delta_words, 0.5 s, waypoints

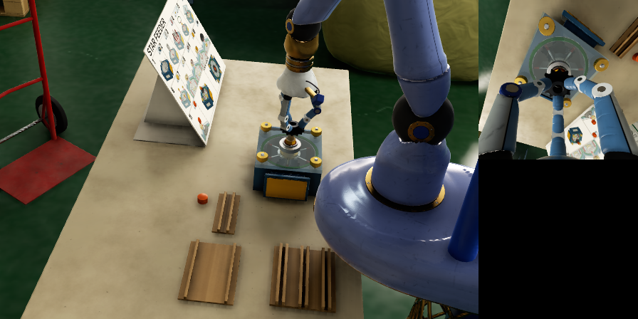R 159 828 1216, 0 100 0, -100 0 7, 23, tips 0 -20 145, 17 9 145, -17 10 145. Base. Camera 980, 3 61 79, 100 -4 0

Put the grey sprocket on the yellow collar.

R down 13 away 1 close 15t500510495i487491492m511493494 B500500500
